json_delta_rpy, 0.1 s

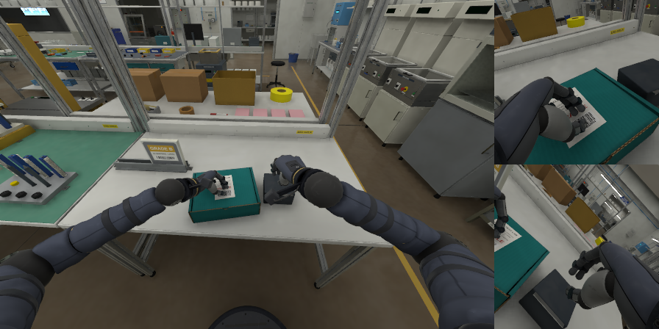R 504 -126 188, 40 1 -92, 89 24 39, 17, tips 15 30 124, 23 63 125, 6 63 125, -10 40 66, -22 39 60. L 532 67 95, 9 -50 -86, -98 11 -17, 11, tips 16 -34 124, 24 -60 125, 7 -61 125, -10 -40 66, -21 -39 59. Base. Camera 131 -4 595, 73 -3 -68, -5 -100 0

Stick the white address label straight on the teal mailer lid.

{"right": {"position": {"x": 0.7, "y": -1.7, "z": 0.3}, "grip": 0.19}, "left": {"position": {"x": -0.5, "y": 0.1, "z": -0.2}, "grip": 0.13}}
